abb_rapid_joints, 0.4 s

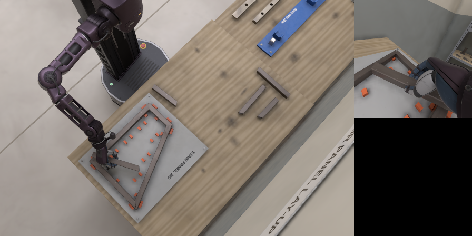R joints 16 100 -41 91 -127 30 -73, 446 -583 930, 48 16 -86, 36 -93 2, 20, tips 12 22 105, 17 54 105, 3 55 105, -10 54 102, -23 54 92. Torso joints 631. Base. Camera 763 -540 2347, -14 20 -97, 81 59 0
MoveAbsJ [15.6,99.9,-40.6,91.1,-127.0,30.3,-73.0], vmax, fine, tool0;
g_MoveTo 19.9;
Set_thumb [12.3,22.1,104.5];
Set_index [16.9,54.4,105.5];
Set_middle [2.5,54.7,105.3];
Set_ring [-10.3,54.2,102.2];
Set_little [-23.0,53.7,92.0];
Set_torso [631.0];
Set_base [0.0,0.0,0.0];

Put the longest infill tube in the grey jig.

MoveAbsJ [19.1,91.2,-31.7,92.2,-135.2,52.4,-65.9], vmax, fine, tool0;
g_MoveTo 4.9;
Set_thumb [13.6,44.0,97.5];
Set_index [16.8,42.3,101.6];
Set_middle [2.8,50.8,104.0];
Set_ring [-10.0,51.4,101.3];
Set_little [-22.5,52.5,91.9];
Set_base [0.1,0.2,0.0];
